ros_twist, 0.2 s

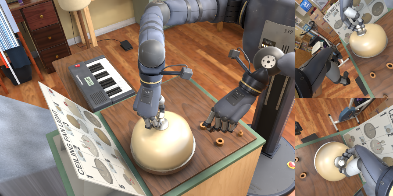R 618 -133 177, -40 -9 -91, 89 22 -41, 23, tips 14 27 125, 24 65 125, 6 65 125, -10 40 60, -21 39 55. L 540 40 184, 0 0 -100, -94 34 0, 32, tips 16 -14 108, 16 -79 109, 6 -44 74, -10 -40 66, -21 -39 60. Camera 1018 266 778, -49 -55 -67, -68 73 -9

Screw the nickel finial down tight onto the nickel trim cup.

right_twist: {linear: {x: 0.001, y: -0.004, z: 0.000}, angular: {x: 0.01, y: 0.00, z: -2.10}}
right_gripper: {position: 0.008}
right_thumb: {thumb_x: 0.000, thumb_y: 0.000, thumb_z: 0.000}
right_index: {index_x: 0.000, index_y: -0.006, index_z: 0.001}
right_middle: {middle_x: 0.000, middle_y: 0.000, middle_z: 0.000}
right_ring: {ring_x: 0.000, ring_y: 0.005, ring_z: -0.007}
right_little: {little_x: -0.002, little_y: 0.005, little_z: -0.005}
left_twist: {linear: {x: 0.000, y: 0.000, z: 0.000}, angular: {x: 0.00, y: 0.00, z: 0.00}}
left_gripper: {position: 0.032}
left_thumb: {thumb_x: 0.000, thumb_y: 0.000, thumb_z: 0.000}
left_index: {index_x: 0.000, index_y: 0.000, index_z: 0.000}
left_middle: {middle_x: 0.000, middle_y: 0.000, middle_z: 0.000}
left_ring: {ring_x: 0.000, ring_y: 0.000, ring_z: 0.000}
left_little: {little_x: 0.000, little_y: 0.000, little_z: 0.000}
